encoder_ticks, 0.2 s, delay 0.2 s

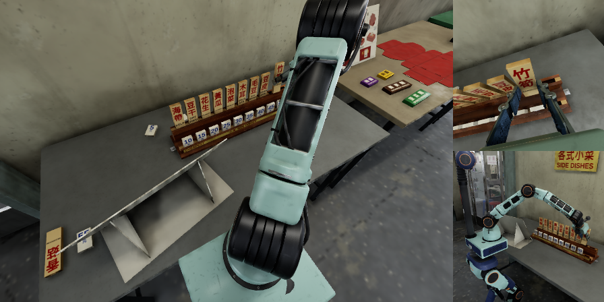R joints 49 47 -12 74 58 52 -90, 551 -485 964, 64 5 -76, 1 -100 -5, 40. Torso joints 332. Base. Camera -15 99 1460, 53 -29 -80, -48 -88 0
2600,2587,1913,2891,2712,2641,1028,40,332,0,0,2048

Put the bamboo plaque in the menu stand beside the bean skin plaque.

2592,2601,1912,2869,2708,2640,1045,30,332,0,0,2048
